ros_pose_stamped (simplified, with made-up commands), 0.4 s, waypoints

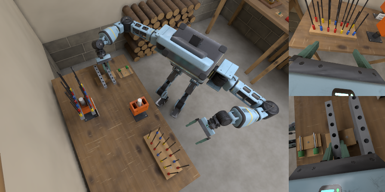R 485 -475 827, 23 57 -79, 93 -37 0, 22. L 514 312 894, 72 -38 -57, -47 -88 0, 110. Base. Camera 948 182 1876, -40 -25 -88, -63 78 7
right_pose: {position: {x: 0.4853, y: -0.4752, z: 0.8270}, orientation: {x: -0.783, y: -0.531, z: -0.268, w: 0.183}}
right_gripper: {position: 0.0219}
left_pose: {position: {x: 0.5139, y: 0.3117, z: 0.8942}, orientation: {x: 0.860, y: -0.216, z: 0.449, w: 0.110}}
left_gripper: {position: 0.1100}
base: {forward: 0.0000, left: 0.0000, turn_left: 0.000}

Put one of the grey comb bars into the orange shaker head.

right_pose: {position: {x: 0.4858, y: -0.4702, z: 0.8817}, orientation: {x: -0.782, y: -0.531, z: -0.268, w: 0.184}}
right_gripper: {position: 0.0000}
left_pose: {position: {x: 0.5138, y: 0.3116, z: 0.8944}, orientation: {x: 0.861, y: -0.214, z: 0.446, w: 0.113}}
base: {forward: 0.0000, left: -0.0004, turn_left: 0.000}
